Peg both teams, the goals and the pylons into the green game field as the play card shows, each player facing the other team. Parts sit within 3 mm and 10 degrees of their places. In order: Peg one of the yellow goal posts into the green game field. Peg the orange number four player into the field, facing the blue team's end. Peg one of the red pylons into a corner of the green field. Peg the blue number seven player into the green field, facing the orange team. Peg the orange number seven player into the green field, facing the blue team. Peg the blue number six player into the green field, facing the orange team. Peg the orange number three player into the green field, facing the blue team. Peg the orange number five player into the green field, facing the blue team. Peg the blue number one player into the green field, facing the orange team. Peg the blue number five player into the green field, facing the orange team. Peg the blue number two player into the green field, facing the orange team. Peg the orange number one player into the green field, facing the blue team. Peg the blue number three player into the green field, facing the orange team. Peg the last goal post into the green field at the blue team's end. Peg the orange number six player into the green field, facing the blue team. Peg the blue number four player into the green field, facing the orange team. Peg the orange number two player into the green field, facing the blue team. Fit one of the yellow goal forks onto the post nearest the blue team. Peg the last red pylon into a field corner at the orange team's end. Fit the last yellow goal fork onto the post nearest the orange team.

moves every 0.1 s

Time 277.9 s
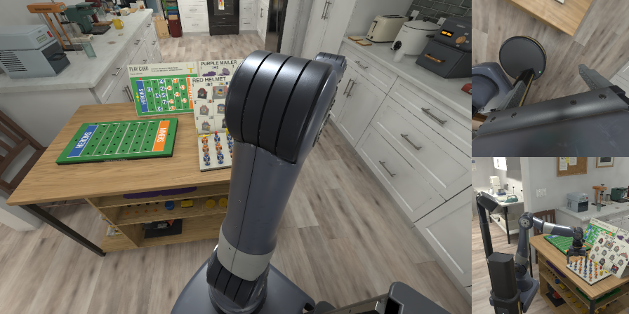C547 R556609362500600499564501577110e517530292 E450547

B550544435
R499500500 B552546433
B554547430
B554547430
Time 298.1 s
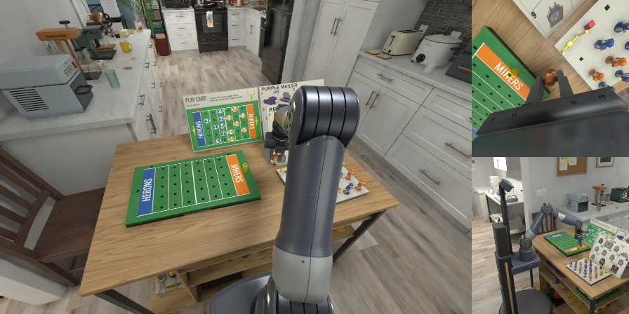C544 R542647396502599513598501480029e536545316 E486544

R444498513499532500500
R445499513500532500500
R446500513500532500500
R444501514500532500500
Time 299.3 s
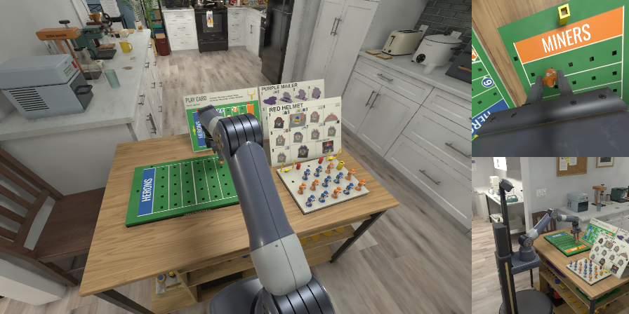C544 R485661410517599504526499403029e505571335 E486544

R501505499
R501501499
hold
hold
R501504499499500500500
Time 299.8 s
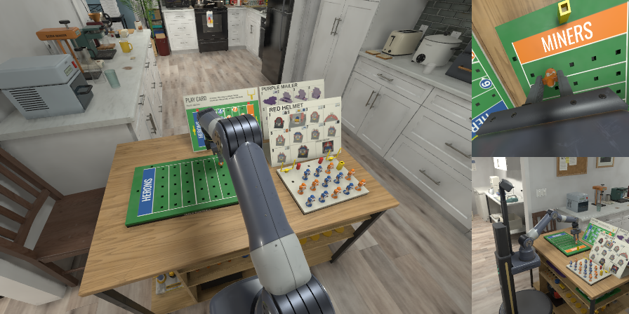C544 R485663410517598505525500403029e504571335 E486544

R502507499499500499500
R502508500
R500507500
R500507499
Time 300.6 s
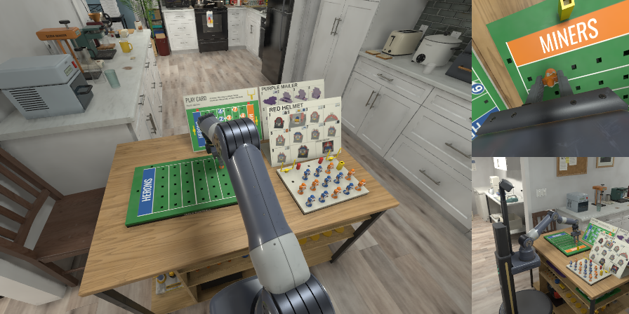C544 R485670411518598503525499403029e503575337 E486544

hold
hold
R501501499500500500510
hold
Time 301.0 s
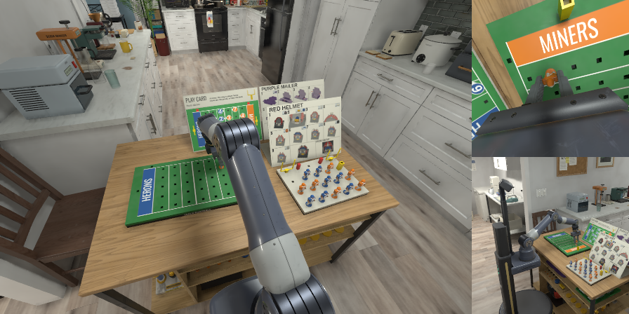C544 R485670410518598504525499403034e503575337 E486544

hold
hold
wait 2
R500493499
R501485499
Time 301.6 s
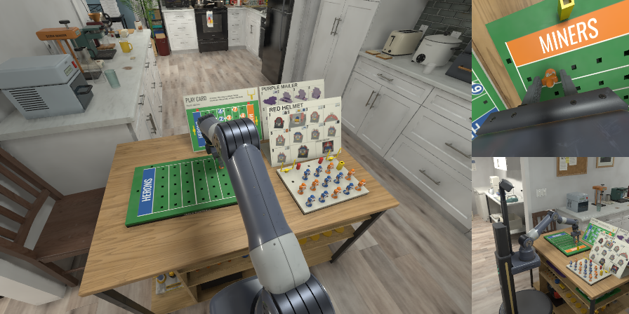C544 R485669410518598504525499403039e503575337 E486544

R504474499
R512467500501500498500
R531470499502499496500
R550480499502499493495
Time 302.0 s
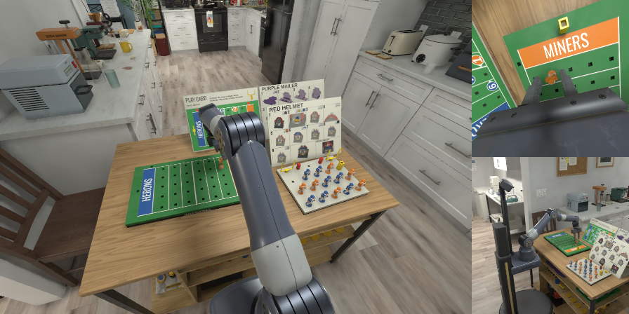C544 R491657410521598505526500403039e507568333 E486544

R562490499502499492500
R564496499503499491500
R565498498504498490500
R564498499504498489500
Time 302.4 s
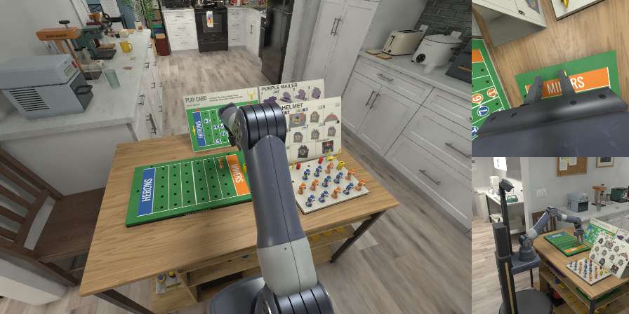C544 R518655410533594510528501404034e517561331 E486544

R564498499503498489500
R564499499503499489500
R565498498504499489500
R564497498504498489500
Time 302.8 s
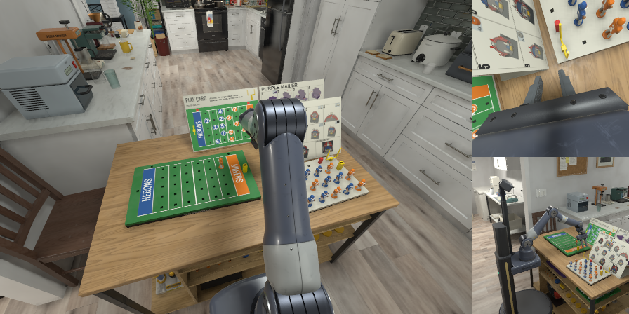C544 R545654410547587515530501405034e526558330 E486544

R564497498503499489500
R561498499503499490500
R553500499502499492500
R544501498501499494500
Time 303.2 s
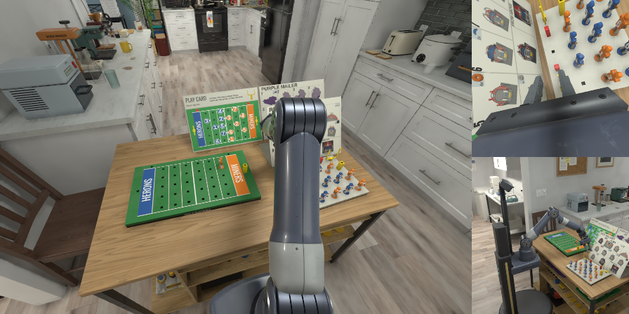C544 R571654410558579520532500405034e535557330 E486544

R530502499
R517503499501500498500
R508502499
hold
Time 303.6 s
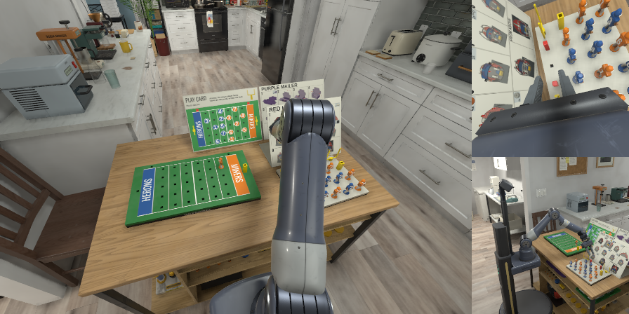C544 R580655410561577521533500405034e539558330 E486544

hold
hold
hold
R500506499
R500514499
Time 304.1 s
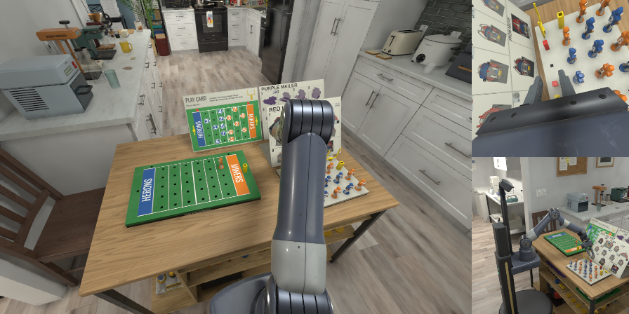C544 R580656410561577521533500405034e539559331 E486544

R501526499
R501533499
R500533499
R500528499
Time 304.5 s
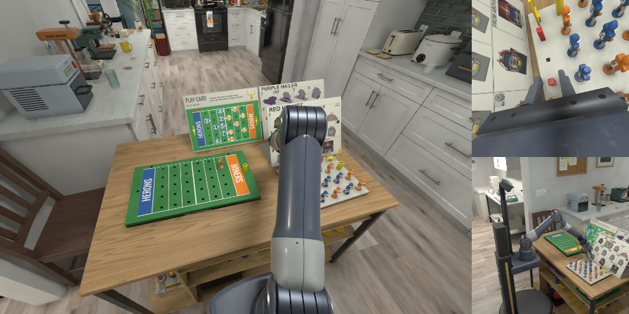C544 R580671410561577521533500405034e539565336 E486544

R500519499
R500511499
R500504500
hold
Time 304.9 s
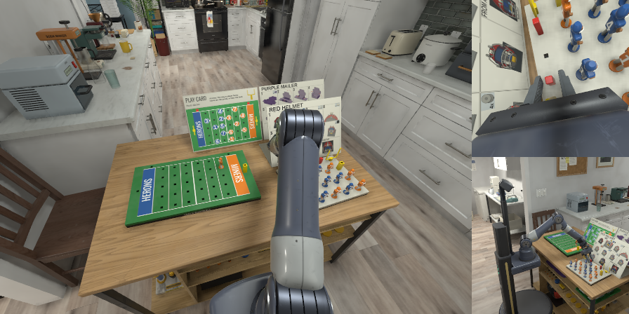C544 R580675410561577521533500405034e539569339 E486544

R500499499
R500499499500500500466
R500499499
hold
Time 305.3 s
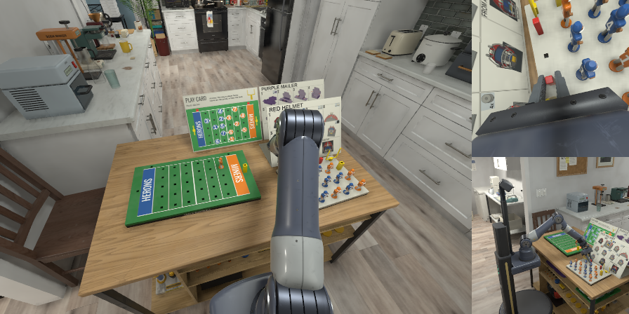C544 R580675410561577521533500405021e539569339 E486544

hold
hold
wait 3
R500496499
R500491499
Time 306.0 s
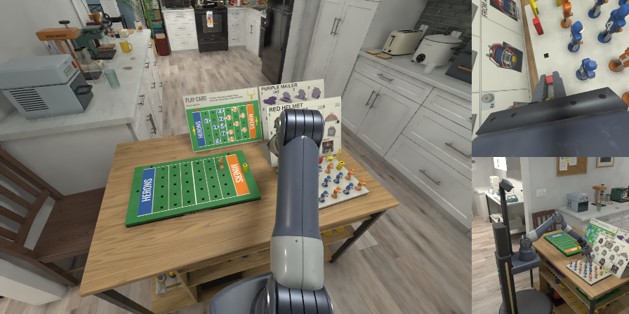C544 R580675410561577521533500405013e539568338 E486544

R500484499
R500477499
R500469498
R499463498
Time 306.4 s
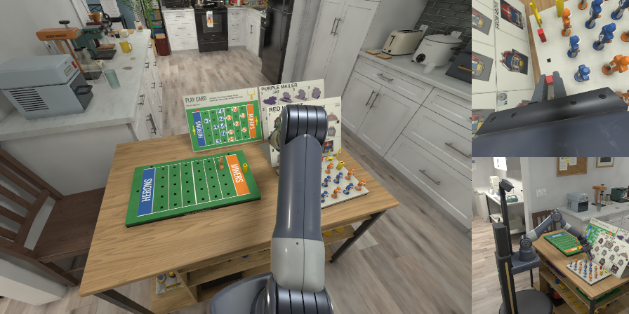C544 R580666410561577521533500406014e539563334 E486544

R492458499500498501500
R481458500499496502500
R463469499497493502500
R448482500497491503500
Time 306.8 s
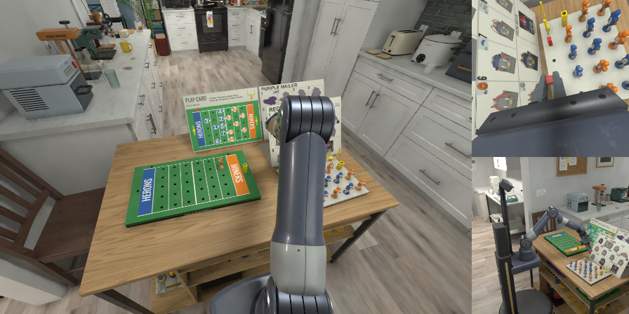C544 R571650410558578523538499408013e535554327 E486544

R439492500497489503500
R436498500497488504500
R436500500497487504500
R437500501497486504500
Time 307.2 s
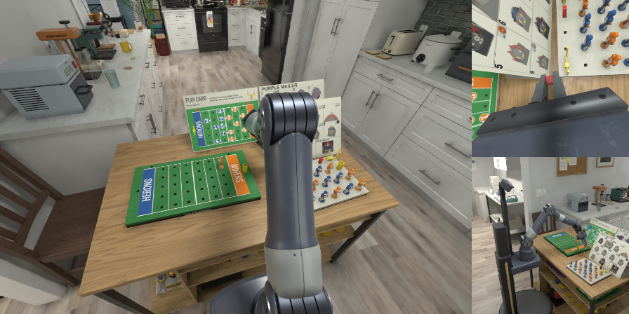C544 R544648410549582529554497416013e525551323 E486544

R437501501497486504500
R435501500497485504500
R435500500498484504500
R437499501499483504500
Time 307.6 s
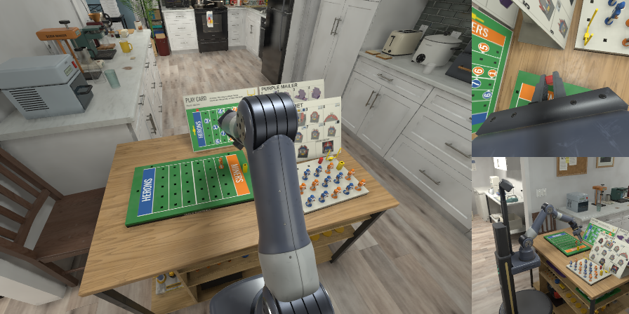C544 R517648411538586535571497430013e516551321 E486544

R436500501499483503500
R436500501500483503500
R436499501501483503500
R438498500501483502500
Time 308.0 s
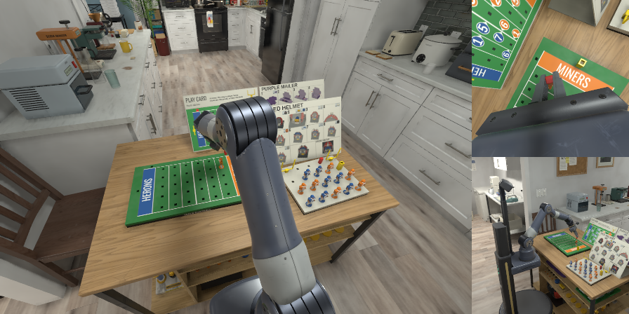C544 R492648411526587542585499448013e506553320 E486544

R436499501501482502500
R437499501502483502500
R436499500503483501500
R436498500504483501500
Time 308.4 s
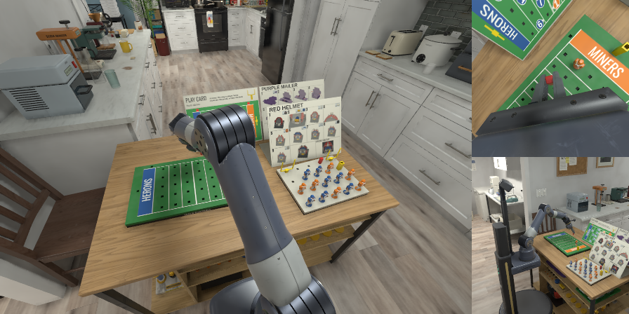C544 R461648411512586549597502474013e496558319 E486544

R437498501504484501500
R437498501504484500500
R437500500504485500500
R437502500505486500500
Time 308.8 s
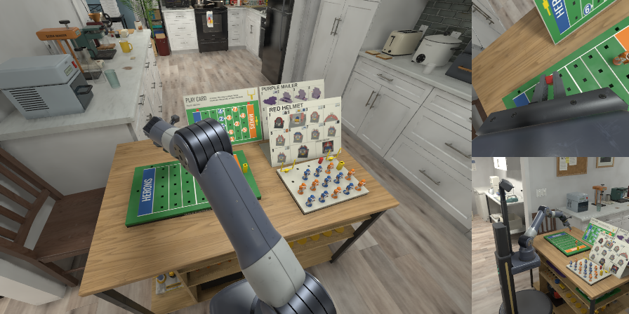C544 R433648412499583555600502498013e485566320 E486544

R439506500505487500500
R440511500505487500500
R446519501505489500500
R454526501505490500500
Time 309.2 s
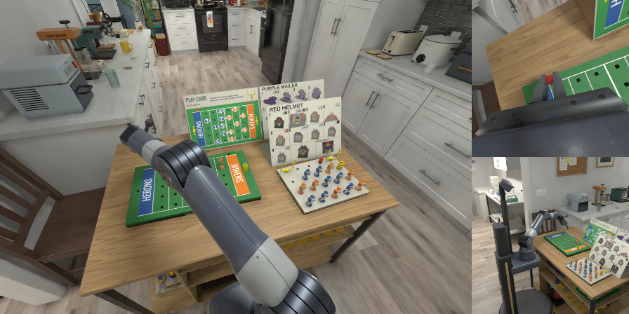C544 R410652412490580559599501514013e473582321 E486544

R470530501504492500500
R484529500503495500500
R495521500502498501500
R499513500501499501500
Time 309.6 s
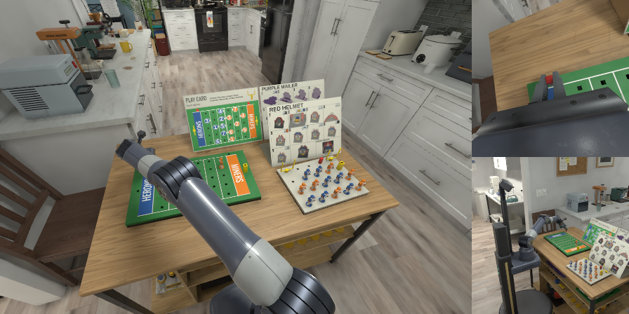C544 R398666412485577562597500524013e468594322 E486544

R501505500
hold
R502499499
hold
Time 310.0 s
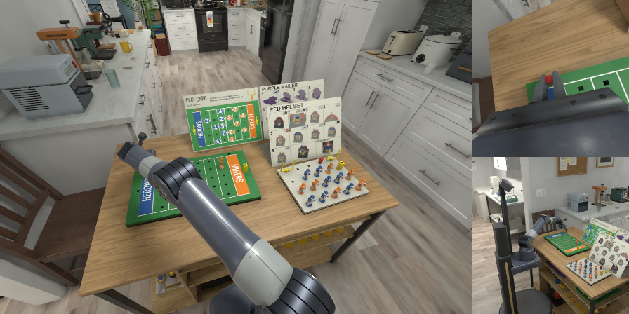C544 R398667412484577562597500525013e468595322 E486544

hold
R502502501
R502505501
R502506501
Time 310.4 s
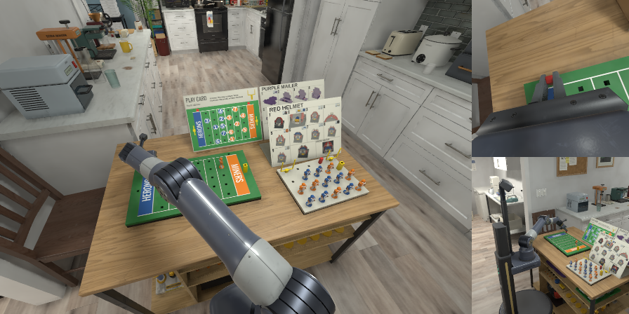C544 R398669412484577562597500525013e468595323 E486544

R501504500
R501505500
R501505499
R502506499
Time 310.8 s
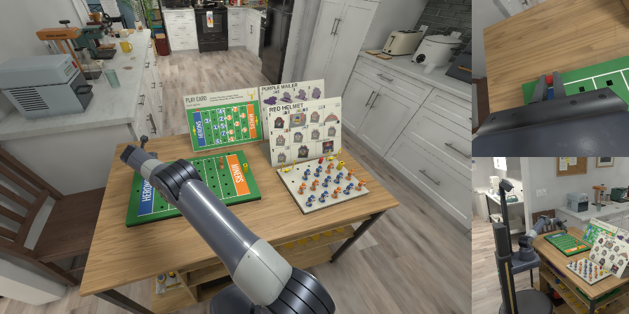C544 R398672413484577562597500525013e467597323 E486544

R501506499
R501506499
R501505499
hold
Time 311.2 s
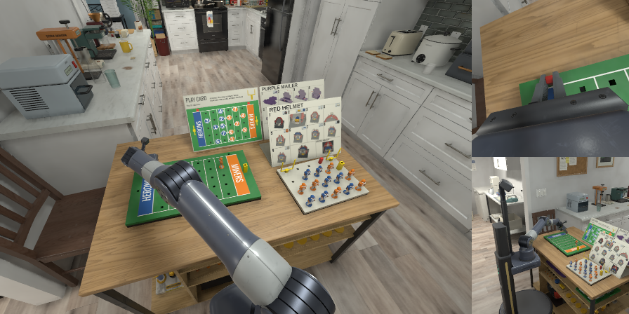C544 R398674413484577562597500524013e467599323 E486544

hold
R501500499500500500516
hold
hold
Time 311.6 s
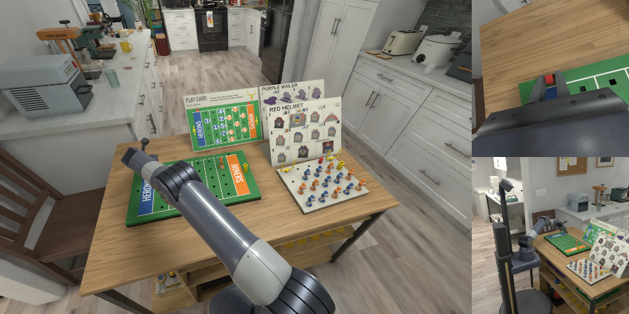C544 R398675413484577562597500524026e467599323 E486544

hold
hold
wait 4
R502498500
hold
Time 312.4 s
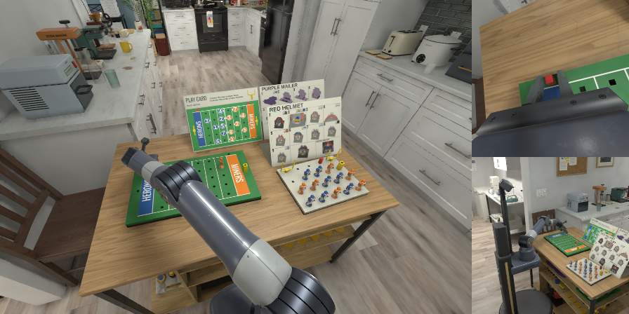C544 R398674413484577562597500524029e467599323 E486544

hold
R501499499
hold
R501495499
R501489499
R502479499
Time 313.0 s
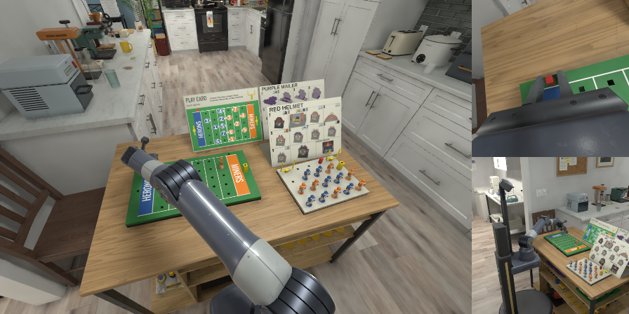C544 R398672413484577562597500525029e467597323 E486544

R504467499499500500500
R515461498
R533463497498499499500
R549470497498499499515
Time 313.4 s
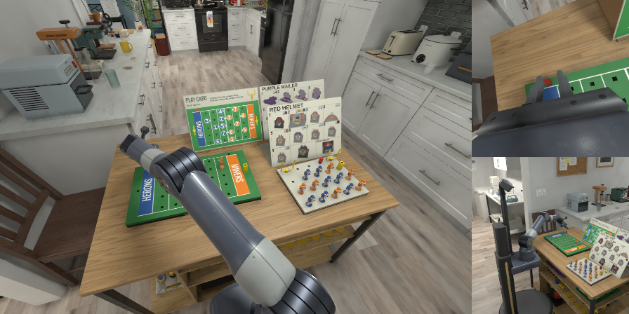C544 R405658412484578561597500525029e473583321 E486544

R558479496498500499500
R564489495497500499500
R565496495497499499500
R565499496497500499500
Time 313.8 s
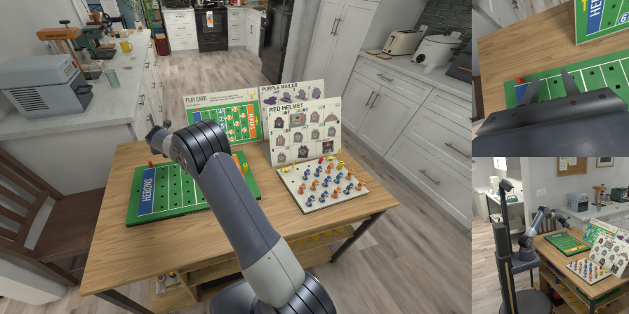C544 R427652411484580559597500526044e488563319 E486544

R565499496497500499500
R565500495497499498500
R566500495496499498500
R564500495496500499500
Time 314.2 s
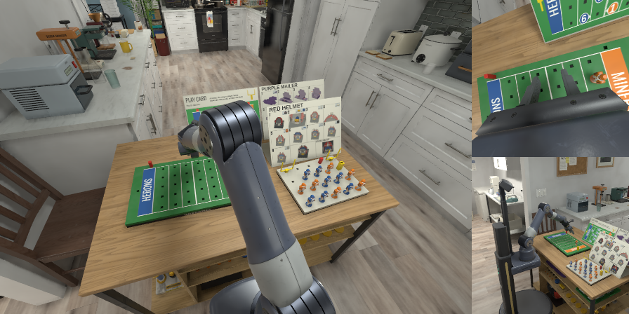C544 R459652409485583554596499527044e502553318 E486544

R565500495497500499500
R565500495497499499500
R565500495496499498500
R565499496496500498500
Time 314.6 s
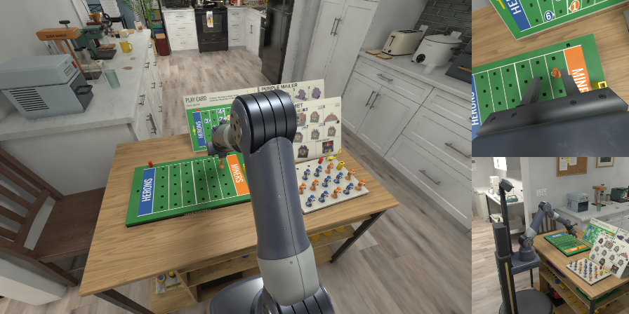C544 R487653407486586550596500528044e516547316 E486544

R565500496496500499500
R566500495497499499500
R565500495497499498500
R565499495497499498500
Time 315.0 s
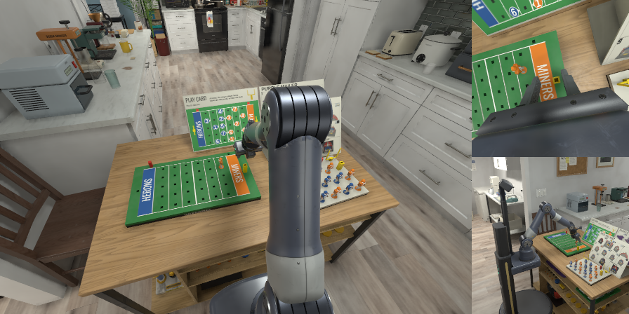C544 R515653406487588545596500529044e528545315 E486544

R564500495496499498500
R564501495496499498500
R564501495497499499500
R565500495497500499500
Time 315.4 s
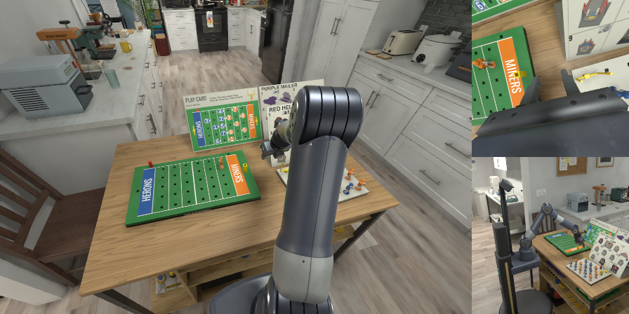C544 R542653404487591540595500531044e540545315 E486544

R566499495497500499500
R564499496497499498500
R565500495497499498500
R564500495497500499500
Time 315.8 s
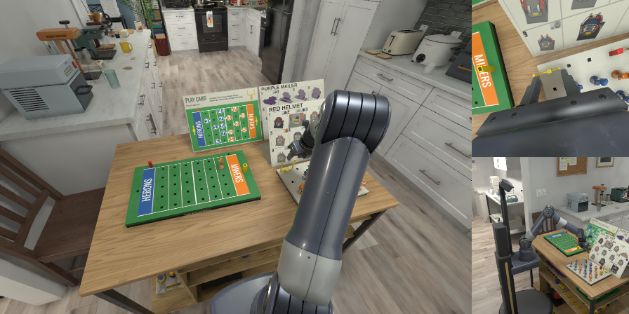C544 R570653402488592536595500532044e553549316 E486544

R564501495497500499500
R558505496
R546510497499500499500
R531513498499500499500
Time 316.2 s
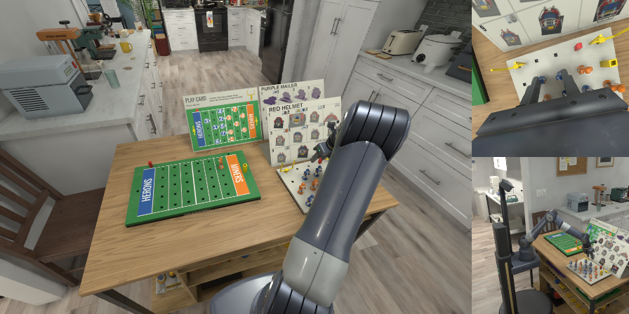C544 R594656401488594533595501532044e565555319 E486544

R515512499
R505508499
R501503499
hold
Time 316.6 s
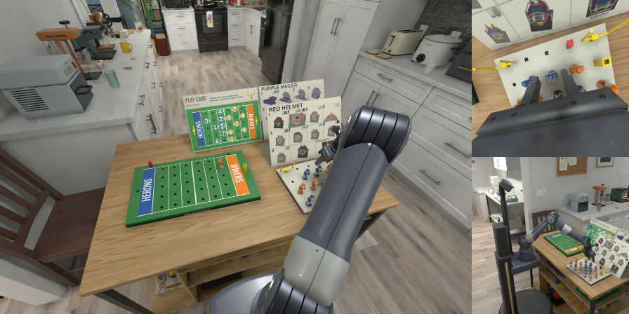C544 R599659401489594533595500532044e568558320 E486544

hold
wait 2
R498500499
hold
hold
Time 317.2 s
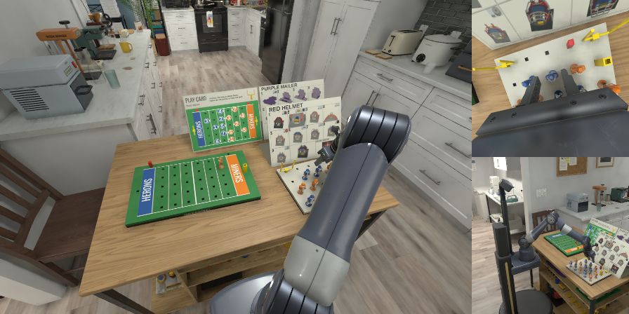C544 R598660400489594533595500532044e567558320 E486544

hold
R499506500
R499514500
R499521500
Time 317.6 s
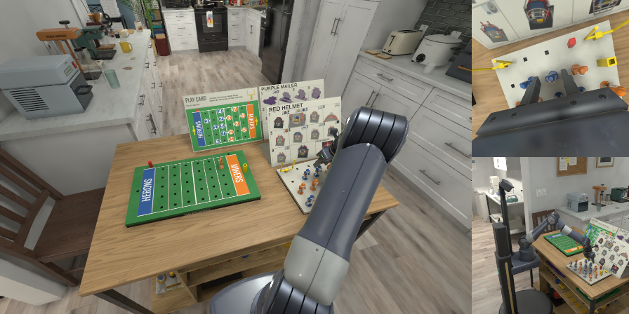C544 R598664401489594533595500532044e568559321 E486544

R500523499
R499519499
R500511499
R499505499
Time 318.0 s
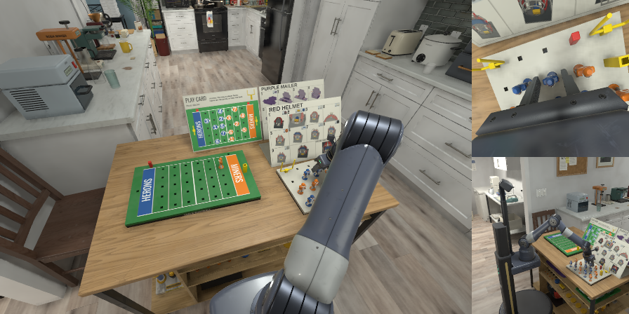C544 R598671401489594533595500532044e569563324 E486544

R500501499
hold
R500499499500500500460
R500499500500500500460
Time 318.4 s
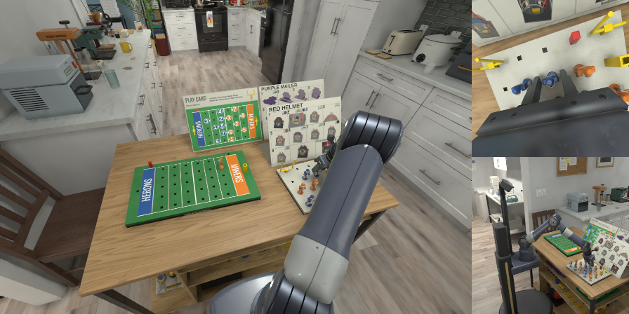C544 R598671401489594533595500532035e570563324 E486544

R500499500500500500460
hold
hold
hold
R499496499
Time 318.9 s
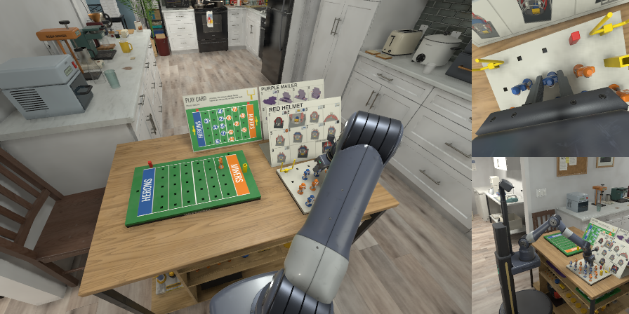C544 R598671401489594533595500532029e570563324 E486544

R499491499
R500484499
R499477499
R497469498500498499500
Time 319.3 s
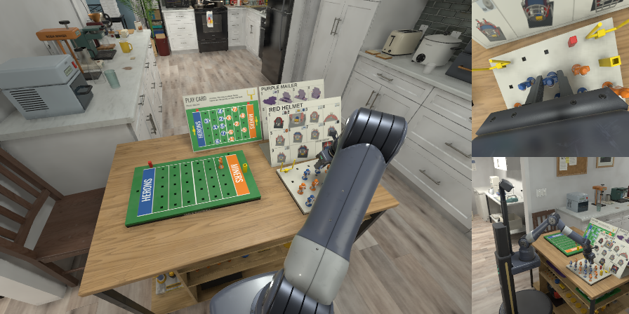C544 R598663401489594533595500532029e568560322 E486544

R491463498499496499500
R475465495498493499500
R458469492498490499500
R445479490498487498500
